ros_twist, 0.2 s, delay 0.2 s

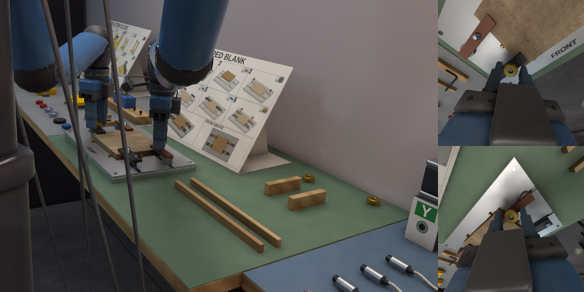R 479 171 63, 0 0 -100, -84 -54 0, 39. L 490 404 61, 0 0 -100, -97 -23 0, 39. Base. Camera -399 -516 429, 82 48 -31, 53 -85 8

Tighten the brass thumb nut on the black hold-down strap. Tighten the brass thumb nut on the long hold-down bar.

right_twist: {linear: {x: -0.004, y: 0.000, z: 0.002}, angular: {x: 0.00, y: 0.00, z: 2.24}}
right_gripper: {position: 0.039}
left_twist: {linear: {x: 0.001, y: 0.001, z: -0.001}, angular: {x: 0.00, y: 0.00, z: 2.25}}
left_gripper: {position: 0.039}
cmd_vel: {linear: {x: 0.000, y: 0.000}, angular: {z: 0.00}}
